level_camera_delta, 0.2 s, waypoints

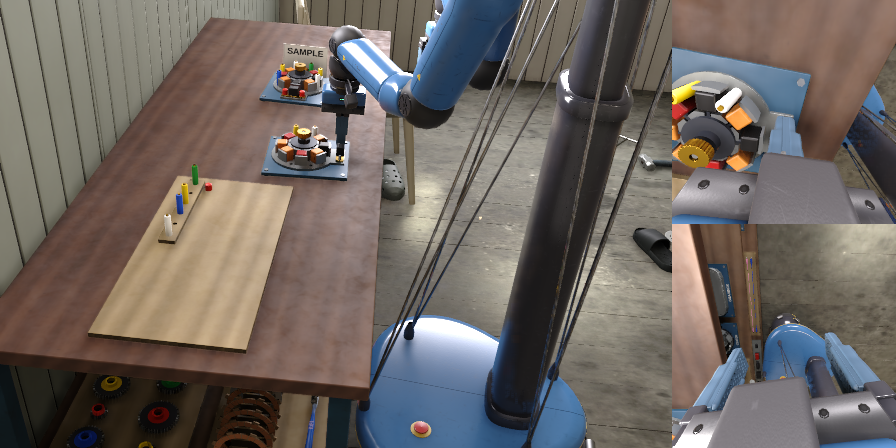R 306 675 1755, 0 100 0, 99 0 12, 94. L 50 738 1468, -1 100 0, 100 1 -5, 0. Base. Camera 783, 3 55 83, 100 -5 0

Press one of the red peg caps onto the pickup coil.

R498501502500500500500 L500515499500500499500 B500500500
